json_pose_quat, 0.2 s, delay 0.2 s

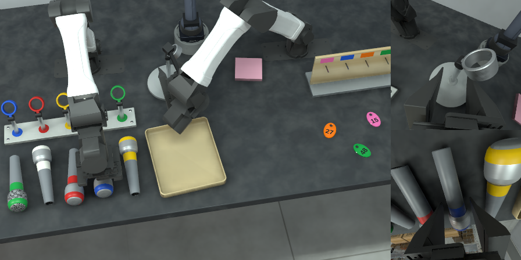R 427 -265 28, 18 2 -98, -9 100 0, 55. L 154 -73 80, -79 -29 -54, -35 94 0, 50. Camera 1283 -84 1438, -56 4 -83, 9 100 -2
{"right": {"position": [0.427, -0.265, 0.028], "rotation": [0.089, -0.044, 0.995, 0.005], "gripper": 0.055}, "left": {"position": [0.154, -0.073, 0.080], "rotation": [0.469, 0.154, -0.865, 0.086], "gripper": 0.050}}

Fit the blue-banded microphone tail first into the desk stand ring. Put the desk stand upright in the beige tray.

{"right": {"position": [0.427, -0.265, 0.023], "rotation": [0.089, -0.045, 0.995, 0.005]}, "left": {"position": [0.144, -0.077, 0.075], "rotation": [0.472, 0.138, -0.868, 0.073]}}
